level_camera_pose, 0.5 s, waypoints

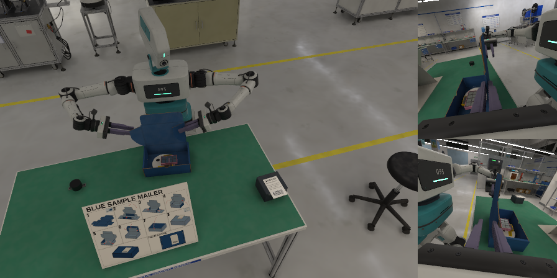R -438 1002 1026, 93 34 12, 13 0 -99, 27. L -168 1001 1032, -93 34 -13, -14 0 99, 7. Base. Camera 1182, -1 72 69, 100 1 0
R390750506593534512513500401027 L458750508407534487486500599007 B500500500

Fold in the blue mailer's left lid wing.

R400750499593534511512500401066 L458750508407534488487500599006
